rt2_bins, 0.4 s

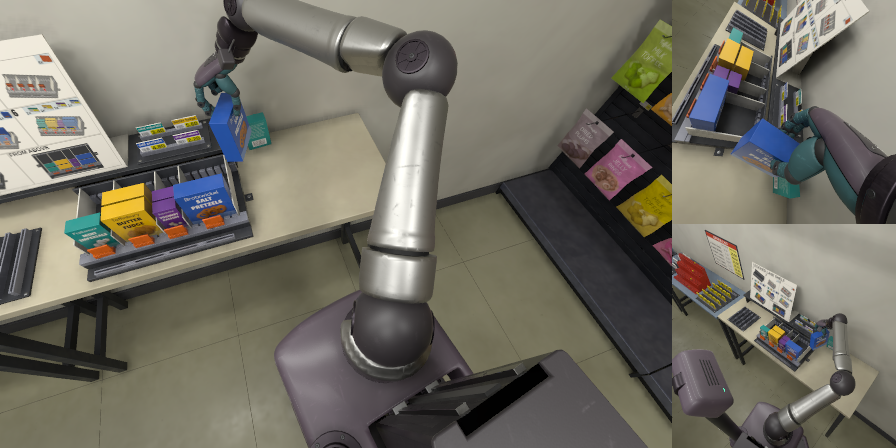R 656 65 201, -6 -4 -100, 51 86 -7, 36, tips 15 21 124, 24 73 125, 6 73 125, -10 43 56, -22 42 51. Base. Camera 3 121 694, 45 -24 -86, -47 -88 0

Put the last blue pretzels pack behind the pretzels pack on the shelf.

0 119 161 140 126 132 37 198 128 128 128 128 128 128 128 128 128 128 128 128 128 128 128 128 128 128
